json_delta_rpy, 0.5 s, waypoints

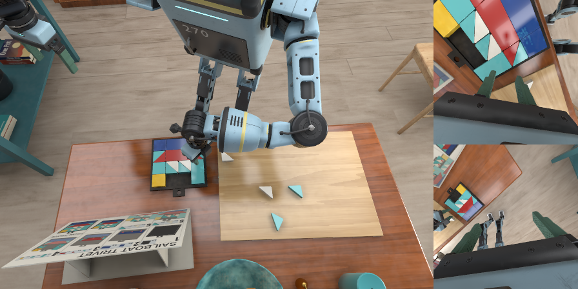R 461 -294 407, 0 0 -100, 0 -100 0, 110. L 436 104 81, 1 1 -100, -96 30 -1, 42. Camera 748 328 918, -40 -20 -89, -41 91 -2

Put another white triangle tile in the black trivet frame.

{"right": {"position": {"x": 0.0, "y": 0.0, "z": 0.5}, "rotation": {"roll": 0.0, "pitch": 0.0, "yaw": -0.1}}, "left": {"position": {"x": -50.1, "y": 67.6, "z": -17.7}, "rotation": {"roll": 0.0, "pitch": 0.0, "yaw": 0.5}}}
